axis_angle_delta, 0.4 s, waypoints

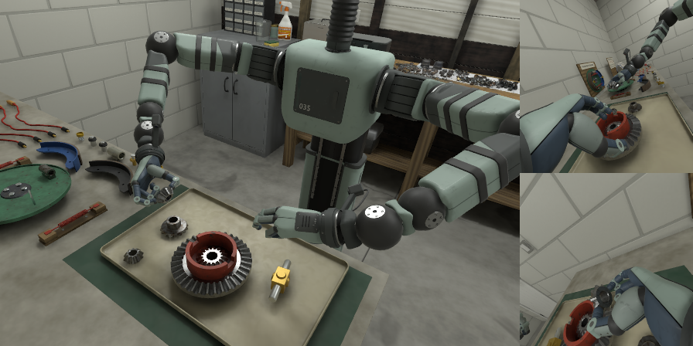R 566 -129 149, 5 97 -22, 97 -10 -23, 22, tips 14 15 91, 13 63 92, 5 38 53, -8 36 47. L 499 97 139, -20 -60 -78, -57 72 -40, 47, tips 13 -10 105, 20 -70 106, 6 -69 105, -8 -34 56. Base. Camera 916 317 572, -71 -44 -55, -55 83 5

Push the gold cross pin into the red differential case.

right position: 0.0 0.0 0.0; rotation: 0.79 0.54 -0.28 0.1; gripper: 0.7; thumb: 0.0 0.7 -0.1; index: 0.1 -0.8 -0.3; middle: 0.0 0.0 0.0; ring: 0.0 0.0 0.1
left position: 0.7 2.0 -3.0; rotation: 0.79 -0.42 -0.44 26.0; thumb: 0.0 0.0 0.0; index: 0.0 0.0 0.0; middle: 0.0 0.0 0.0; ring: -0.1 0.0 0.0
base: 0.0 0.0 0.0
